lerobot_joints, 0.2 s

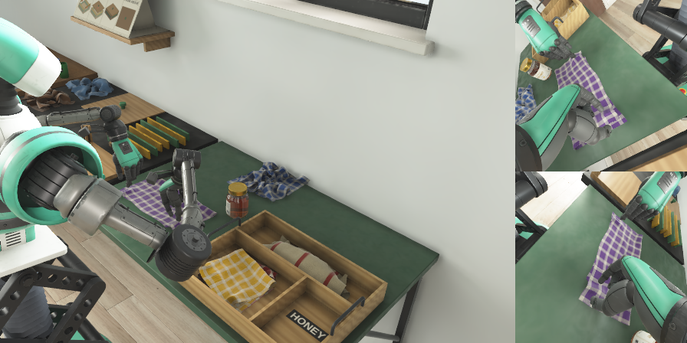R joints 48 45 -54 113 71 -79 -31, 406 -99 46, -1 -22 -97, 8 97 -22, 16, tips 15 25 124, 15 68 125, 6 44 74, -10 40 66, -21 39 60. L joints 37 51 -40 115 77 -82 -45, 397 159 48, 0 19 -98, 1 98 19, 16, tips 15 -25 124, 15 -69 125, 6 -44 74, -10 -40 66, -22 -39 59. Torso joints 238. Base. Camera -244 -1034 888, 62 58 -52, 70 -71 5
{"right_j1.pos": 48.2, "right_j2.pos": 44.7, "right_j3.pos": -53.7, "right_j4.pos": 113.4, "right_j5.pos": 70.7, "right_j6.pos": -79.2, "right_j7.pos": -30.7, "right_grip.pos": 17, "right_thumb_x.pos": 15.4, "right_thumb_y.pos": 25.0, "right_thumb_z.pos": 124.3, "right_index_x.pos": 14.8, "right_index_y.pos": 68.3, "right_index_z.pos": 125.4, "right_middle_x.pos": 5.8, "right_middle_y.pos": 43.6, "right_middle_z.pos": 74.4, "right_ring_x.pos": -9.8, "right_ring_y.pos": 40.1, "right_ring_z.pos": 66.0, "right_little_x.pos": -21.0, "right_little_y.pos": 39.2, "right_little_z.pos": 59.5, "left_j1.pos": 37.4, "left_j2.pos": 51.2, "left_j3.pos": -40.2, "left_j4.pos": 115.1, "left_j5.pos": 76.8, "left_j6.pos": -82.0, "left_j7.pos": -44.7, "left_grip.pos": 17, "left_thumb_x.pos": 14.6, "left_thumb_y.pos": -24.8, "left_thumb_z.pos": 124.4, "left_index_x.pos": 15.0, "left_index_y.pos": -68.9, "left_index_z.pos": 125.3, "left_middle_x.pos": 6.4, "left_middle_y.pos": -43.6, "left_middle_z.pos": 74.2, "left_ring_x.pos": -10.2, "left_ring_y.pos": -40.1, "left_ring_z.pos": 66.1, "left_little_x.pos": -21.8, "left_little_y.pos": -38.9, "left_little_z.pos": 59.2, "t1.pos": 238.4, "forward.pos": 0.0, "left.pos": 0.0, "turn_left.pos": 0.0}

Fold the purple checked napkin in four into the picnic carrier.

{"right_j1.pos": 48.2, "right_j2.pos": 45.4, "right_j3.pos": -50.9, "right_j4.pos": 113.3, "right_j5.pos": 74.9, "right_j6.pos": -77.8, "right_j7.pos": -33.0, "right_grip.pos": 16, "right_thumb_x.pos": 15.4, "right_thumb_y.pos": 25.1, "right_thumb_z.pos": 124.3, "right_index_x.pos": 14.5, "right_index_y.pos": 67.6, "right_index_z.pos": 125.3, "right_middle_x.pos": 5.7, "right_middle_y.pos": 43.8, "right_middle_z.pos": 74.6, "right_ring_x.pos": -9.8, "right_ring_y.pos": 40.0, "right_ring_z.pos": 66.6, "right_little_x.pos": -21.6, "right_little_y.pos": 39.3, "right_little_z.pos": 59.1, "left_j1.pos": 37.0, "left_j2.pos": 52.1, "left_j3.pos": -37.5, "left_j4.pos": 115.5, "left_j5.pos": 81.3, "left_j6.pos": -81.3, "left_j7.pos": -45.8, "left_grip.pos": 17, "left_thumb_x.pos": 14.5, "left_thumb_y.pos": -24.9, "left_thumb_z.pos": 124.4, "left_index_x.pos": 14.8, "left_index_y.pos": -68.4, "left_index_z.pos": 125.2, "left_middle_x.pos": 6.3, "left_middle_y.pos": -43.7, "left_middle_z.pos": 74.5, "left_ring_x.pos": -10.2, "left_ring_y.pos": -40.0, "left_ring_z.pos": 66.2, "left_little_x.pos": -21.0, "left_little_y.pos": -38.7, "left_little_z.pos": 59.0, "t1.pos": 238.4, "forward.pos": 0.0, "left.pos": 0.1, "turn_left.pos": 0.0}
